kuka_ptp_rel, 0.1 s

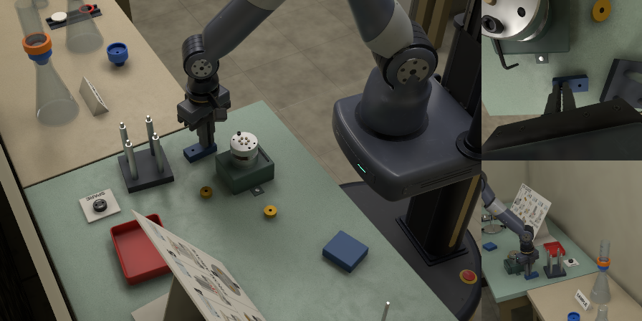R joints 13 39 97 1 44 -126, 468 -95 35, 0 1 -100, 92 39 1, 7. Torso joints 420. Base. Camera 741 886 1009, -24 -66 -72, -93 36 -2

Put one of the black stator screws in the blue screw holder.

PTP_REL {A1 0.02, A2 -0.11, A3 0.21, A4 0.06, A5 -0.35, A6 0.10}
GRIP(21.9)
